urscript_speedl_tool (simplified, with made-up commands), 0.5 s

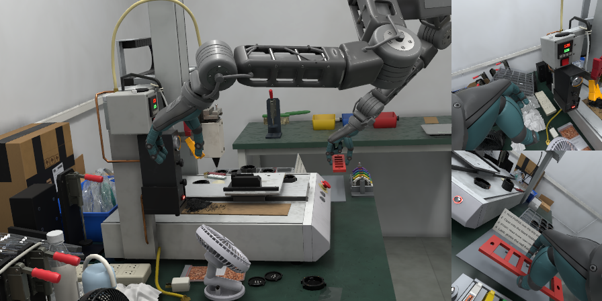R 369 527 1859, -4 100 0, -98 -4 17, 24, tips 15 20 125, 15 74 125, 6 44 64, -10 42 57. L -114 261 1086, 5 94 33, 99 0 -15, 60, tips 15 -9 125, 21 -84 125, 5 -84 125, -13 -85 122. Base. Camera 629, -2 24 97, 100 7 0

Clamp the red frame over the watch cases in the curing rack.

right: speedl(in_tool([-0.006, -0.132, 0.012, 0.00, 0.00, 0.02]), a=5)
right: rq_move(231)
right: set_thumb([0.000, 0.000, 0.000])
right: set_index([0.000, 0.000, 0.000])
right: set_middle([0.000, 0.000, 0.000])
right: set_ring([0.000, 0.000, 0.000])
left: speedl(in_tool([0.000, 0.000, 0.000, 0.00, 0.00, 0.00]), a=5)
left: rq_move(96)
left: set_thumb([0.000, 0.000, 0.000])
left: set_index([0.000, 0.000, 0.000])
left: set_middle([0.000, 0.000, 0.000])
left: set_ring([0.000, 0.000, 0.000])
set_base([0.000, 0.000, 0.000])
